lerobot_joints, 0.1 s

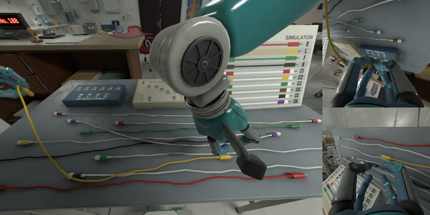R joints 85 21 -103 112 85 -99 61, 291 -162 938, 2 -60 -80, 67 60 -43, 29, tips 0 -22 123, 21 0 123, 0 21 123, -21 0 123. L joints 4 68 -9 113 -94 58 143, 425 365 992, 41 -49 -77, -39 66 -64, 1, tips 0 3 120, 13 0 121, 0 -12 121, -6 0 122. Torso joints 548. Base. Head -2 41. Camera 160 -4 1149, 75 -3 -66, -4 -100 0
{"right_j1.pos": 84.6, "right_j2.pos": 21.2, "right_j3.pos": -102.9, "right_j4.pos": 111.5, "right_j5.pos": 85.1, "right_j6.pos": -98.5, "right_j7.pos": 60.8, "right_grip.pos": 23, "right_thumb_x.pos": 0.0, "right_thumb_y.pos": -21.5, "right_thumb_z.pos": 123.2, "right_index_x.pos": 21.2, "right_index_y.pos": 0.0, "right_index_z.pos": 122.9, "right_middle_x.pos": 0.0, "right_middle_y.pos": 21.3, "right_middle_z.pos": 122.7, "right_ring_x.pos": -21.3, "right_ring_y.pos": 0.0, "right_ring_z.pos": 122.7, "left_j1.pos": 3.9, "left_j2.pos": 67.8, "left_j3.pos": -8.6, "left_j4.pos": 112.5, "left_j5.pos": -93.6, "left_j6.pos": 58.2, "left_j7.pos": 143.2, "left_grip.pos": 1, "left_thumb_x.pos": 0.0, "left_thumb_y.pos": 2.6, "left_thumb_z.pos": 119.9, "left_index_x.pos": 13.2, "left_index_y.pos": 0.0, "left_index_z.pos": 121.4, "left_middle_x.pos": 0.0, "left_middle_y.pos": -11.9, "left_middle_z.pos": 121.3, "left_ring_x.pos": -5.7, "left_ring_y.pos": 0.0, "left_ring_z.pos": 122.2, "t1.pos": 547.6, "forward.pos": 0.0, "left.pos": 0.0, "turn_left.pos": 0.0, "pan.pos": -2.4, "tilt.pos": 41.4}

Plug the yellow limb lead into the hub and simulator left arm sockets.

{"right_j1.pos": 83.4, "right_j2.pos": 14.8, "right_j3.pos": -106.6, "right_j4.pos": 105.5, "right_j5.pos": 84.5, "right_j6.pos": -96.1, "right_j7.pos": 62.2, "right_grip.pos": 23, "right_thumb_x.pos": 0.0, "right_thumb_y.pos": -21.6, "right_thumb_z.pos": 122.4, "right_index_x.pos": 21.6, "right_index_y.pos": 0.0, "right_index_z.pos": 122.8, "right_middle_x.pos": 0.0, "right_middle_y.pos": 21.6, "right_middle_z.pos": 122.8, "right_ring_x.pos": -21.6, "right_ring_y.pos": 0.0, "right_ring_z.pos": 122.8, "left_j1.pos": 2.0, "left_j2.pos": 64.9, "left_j3.pos": -5.9, "left_j4.pos": 109.5, "left_j5.pos": -86.4, "left_j6.pos": 56.8, "left_j7.pos": 136.0, "left_grip.pos": 0, "left_thumb_x.pos": 0.0, "left_thumb_y.pos": -13.5, "left_thumb_z.pos": 107.9, "left_index_x.pos": -13.1, "left_index_y.pos": 0.0, "left_index_z.pos": 102.3, "left_middle_x.pos": 0.0, "left_middle_y.pos": 13.3, "left_middle_z.pos": 102.1, "left_ring_x.pos": 22.6, "left_ring_y.pos": 0.0, "left_ring_z.pos": 98.1, "t1.pos": 547.6, "forward.pos": 0.0, "left.pos": 0.0, "turn_left.pos": 0.0, "pan.pos": -2.3, "tilt.pos": 41.3}
